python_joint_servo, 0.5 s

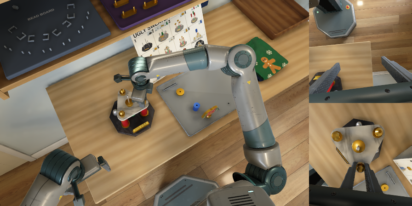R joints 122 17 -105 89 -59 87 22, 592 -31 157, 0 0 -100, 71 -70 0, 25. L joints 152 54 -116 119 -48 98 -120, 405 298 240, 0 0 -100, 0 100 0, 128. Torso joints 486. Base. Camera 204 151 1054, 36 -22 -91, -55 -84 -1
right.servo_j([2.135, 0.293, -1.826, 1.548, -1.037, 1.510, 0.381])
right.gripper.move(0.025)
left.servo_j([2.645, 0.949, -2.017, 2.083, -0.842, 1.703, -2.098])
left.gripper.move(0.128)
torso.move(0.486)
base.move(0.000, 0.000, 0.000)

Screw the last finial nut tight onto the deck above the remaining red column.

right.servo_j([2.276, 0.237, -2.047, 1.547, -0.875, 1.370, 1.474])
right.gripper.move(0.000)
left.servo_j([2.646, 0.948, -2.017, 2.082, -0.842, 1.704, -2.098])
